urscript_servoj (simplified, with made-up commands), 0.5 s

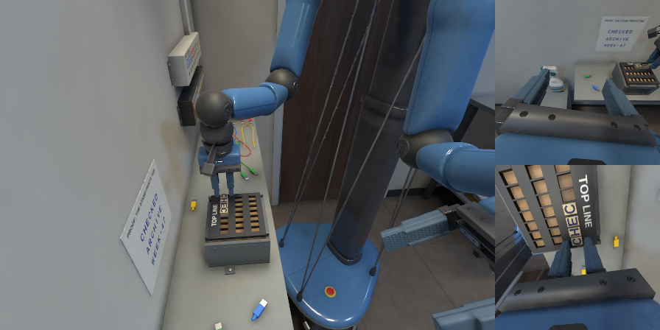R joints -33 22 84 0 -106 144, 488 48 122, 0 0 -100, 93 -36 0, 25. L joints 67 2 119 67 -101 109, 402 455 292, 84 -33 -42, -43 -89 -16, 94. Torso joints 803. Base. Camera 620 515 552, -32 -74 -59, -91 42 -3
right: servoj([-0.5734, 0.3831, 1.4633, 0.0027, -1.8477, 2.5159])
right: rq_move(187)
left: servoj([1.1678, 0.0313, 2.0768, 1.1772, -1.7636, 1.9006])
left: rq_move(0)
set_torso([0.803])
set_base([0.000, 0.000, 0.0000])

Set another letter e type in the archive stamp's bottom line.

right: servoj([-0.4347, 0.2132, 1.7516, 0.0029, -1.9646, 2.0497])
right: rq_move(173)
left: servoj([1.1680, 0.0318, 2.0758, 1.1773, -1.7636, 1.9003])
set_base([0.000, 0.000, -0.0001])
